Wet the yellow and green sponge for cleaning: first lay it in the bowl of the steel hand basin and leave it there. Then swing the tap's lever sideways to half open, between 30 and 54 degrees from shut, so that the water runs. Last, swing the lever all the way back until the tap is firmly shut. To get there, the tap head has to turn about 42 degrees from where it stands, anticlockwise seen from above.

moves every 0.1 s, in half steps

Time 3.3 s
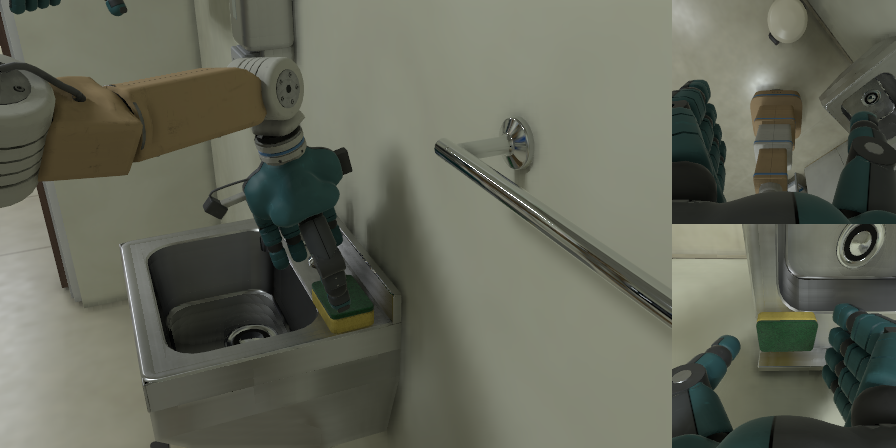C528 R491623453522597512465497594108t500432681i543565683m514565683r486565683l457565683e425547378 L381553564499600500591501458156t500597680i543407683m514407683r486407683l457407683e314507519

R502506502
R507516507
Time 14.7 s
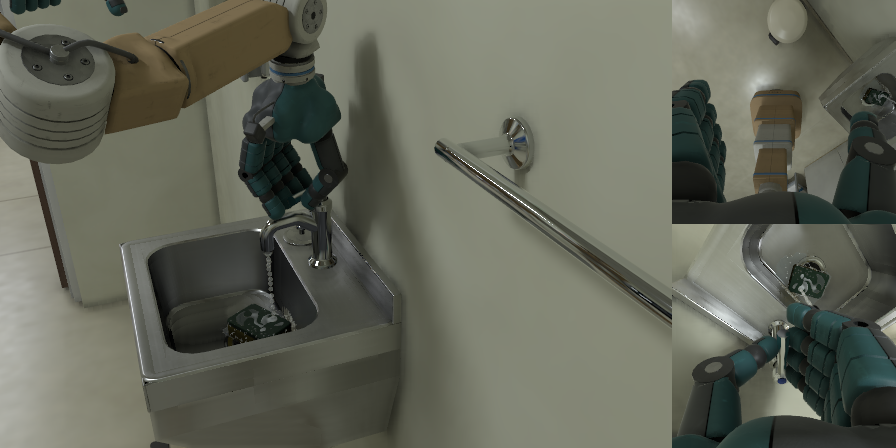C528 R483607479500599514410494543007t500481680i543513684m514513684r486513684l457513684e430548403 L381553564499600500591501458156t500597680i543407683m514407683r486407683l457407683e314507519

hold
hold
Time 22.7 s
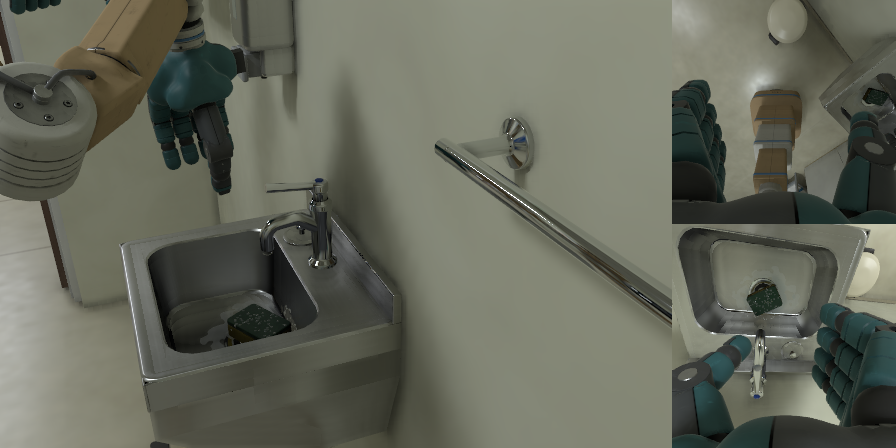C528 R450597486506599514455490589079t500446681i543551684m514551684r486551684l457551684e426555399 L381553564499600500591501458156t500597680i543407683m514407683r486407683l457407683e314506519

hold
hold
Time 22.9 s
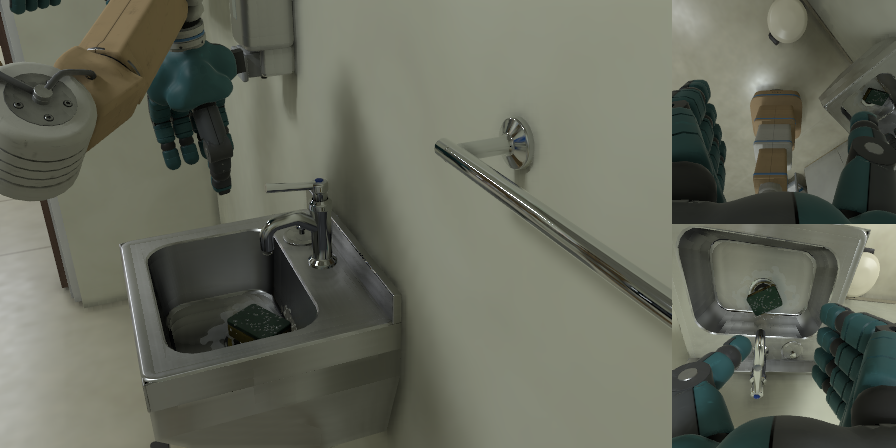C528 R450597486506599514455490589079t500446681i543551684m514551684r486551684l457551684e426555399 L381553564499600500591501458156t500597680i543407683m514407683r486407683l457407683e314506519

hold
hold
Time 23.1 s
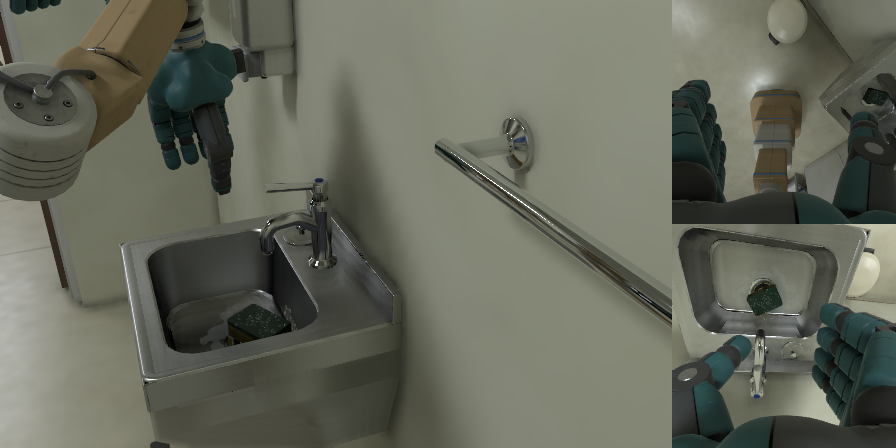C528 R450597486506599514455490589079t500446681i543551684m514551684r486551684l457551684e426555399 L381553564499600500591501458156t500597680i543407683m514407683r486407683l457407683e314506519

hold
hold
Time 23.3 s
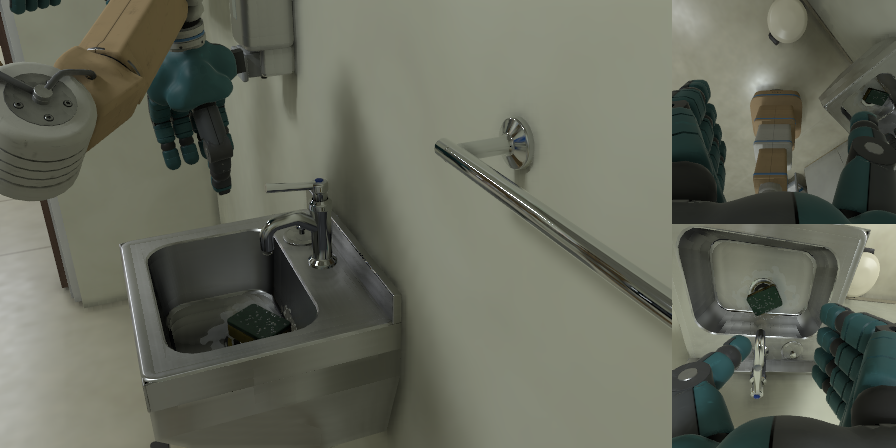C528 R450597486506599514455490589079t500446681i543551684m514551684r486551684l457551684e426555399 L381553564499600500591501458156t500597680i543407683m514407683r486407683l457407683e314506519

hold
hold
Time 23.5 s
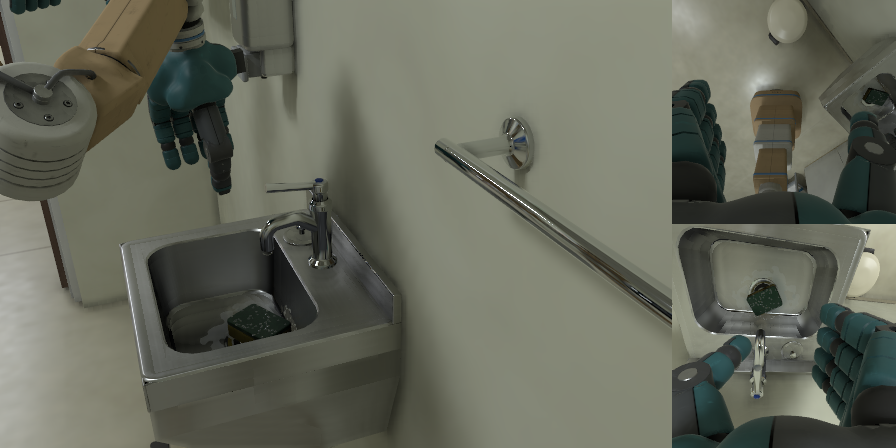C528 R450597486506599514455490589079t500446681i543551684m514551684r486551684l457551684e426555399 L381553564499600500591501458156t500597680i543407683m514407683r486407683l457407683e314506519

hold
hold
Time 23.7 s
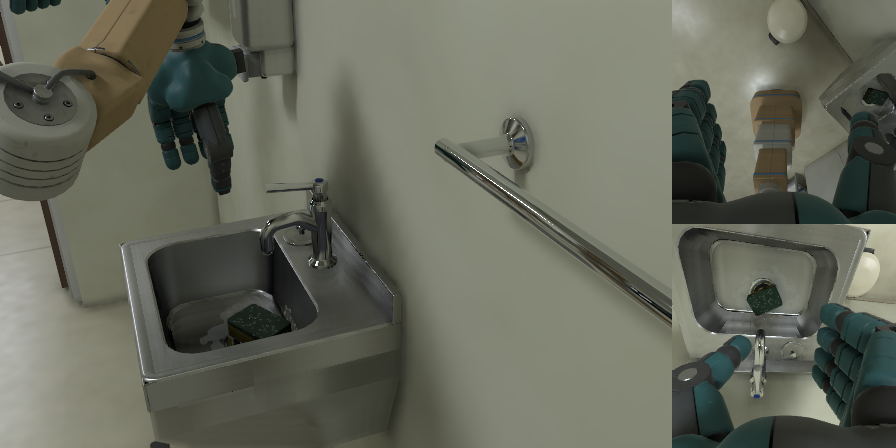C528 R450597486506599514455490589079t500446681i543551684m514551684r486551684l457551684e426555399 L381553564499600500591501458156t500597680i543407683m514407683r486407683l457407683e314506519

hold
hold
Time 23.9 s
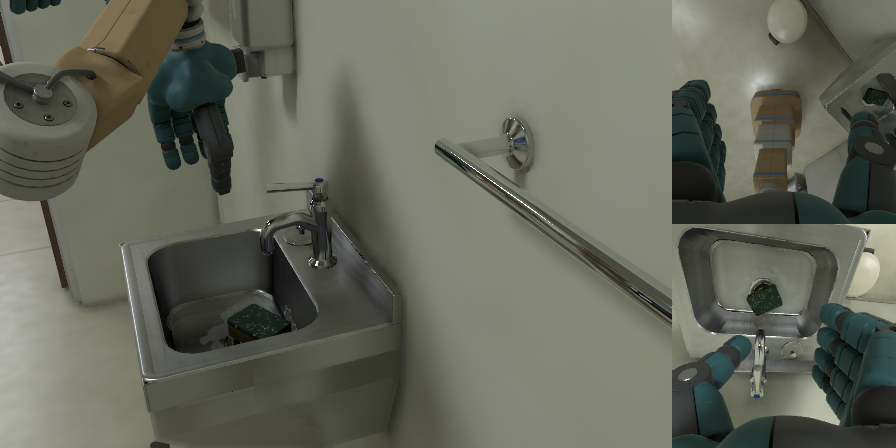C528 R450597486506599514455490589079t500446681i543551684m514551684r486551684l457551684e426555399 L381553564499600500591501458156t500597680i543407683m514407683r486407683l457407683e314506519

hold
hold
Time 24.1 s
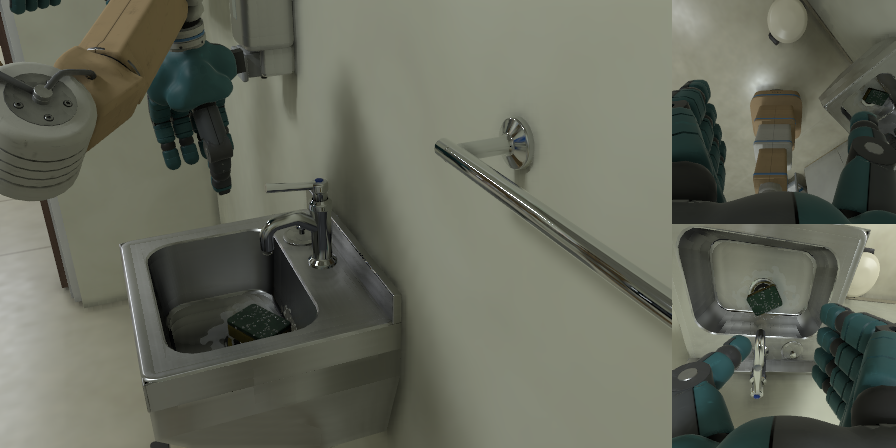C528 R450597486506599514455490589079t500446681i543551684m514551684r486551684l457551684e426555399 L381553564499600500591501458156t500597680i543407683m514407683r486407683l457407683e314506519

hold
hold
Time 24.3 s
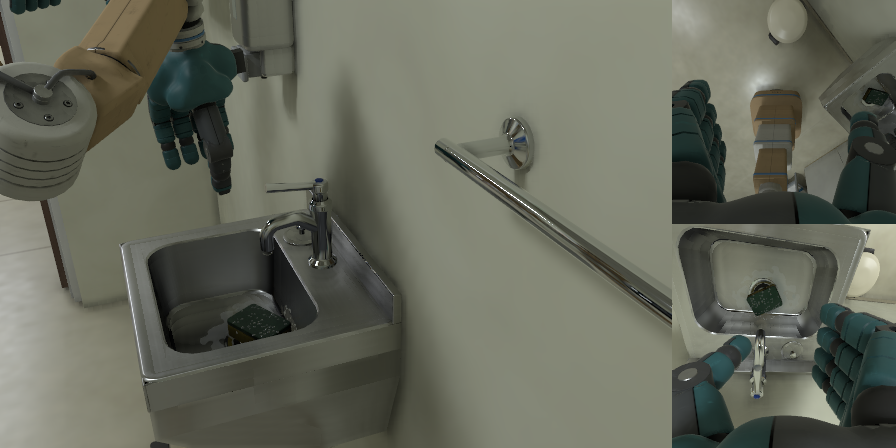C528 R450597486506599514455490589079t500446681i543551684m514551684r486551684l457551684e426555399 L381553564499600500591501458156t500597680i543407683m514407683r486407683l457407683e314506519

hold
hold
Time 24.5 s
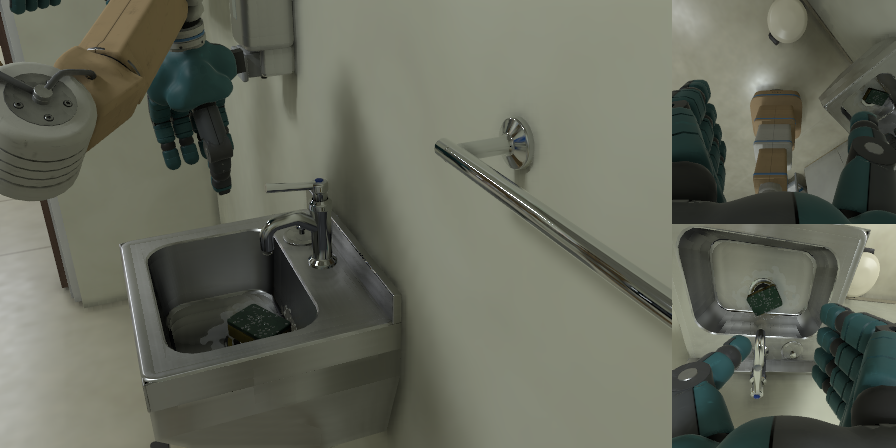C528 R450597486506599514455490589079t500446681i543551684m514551684r486551684l457551684e426555399 L381553564499600500591501458156t500597680i543407683m514407683r486407683l457407683e314506519

hold
hold
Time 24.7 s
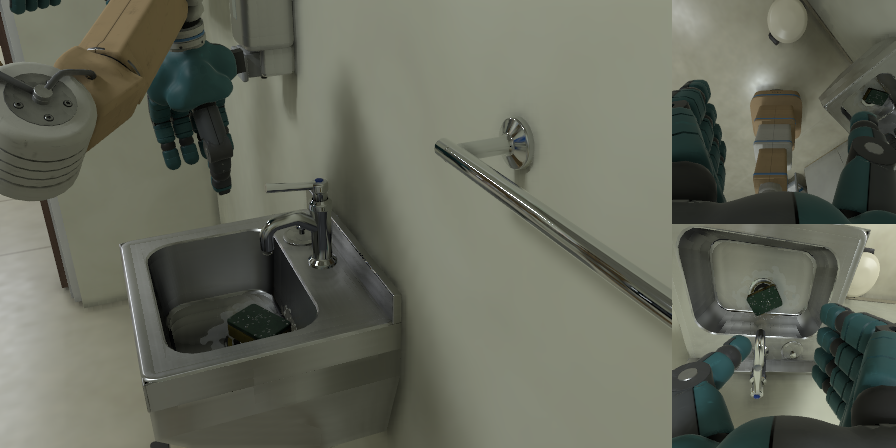C528 R450597486506599514455490589079t500446681i543551684m514551684r486551684l457551684e426555399 L381553564499600500591501458156t500597680i543407683m514407683r486407683l457407683e314506519

hold
hold
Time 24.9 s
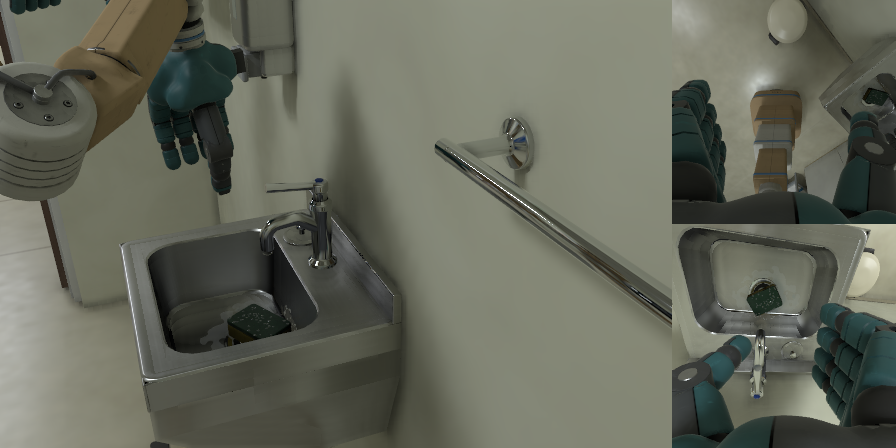C528 R450597486506599514455490589079t500446681i543551684m514551684r486551684l457551684e426555399 L381553564499600500591501458156t500597680i543407683m514407683r486407683l457407683e314506519

hold
hold
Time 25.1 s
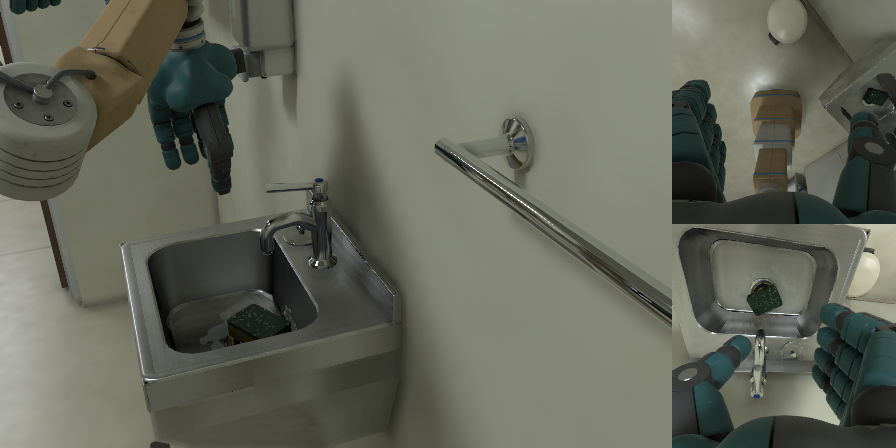C528 R450597486506599514455490589079t500446681i543551684m514551684r486551684l457551684e426555399 L381553564499600500591501458156t500597680i543407683m514407683r486407683l457407683e314506519

done
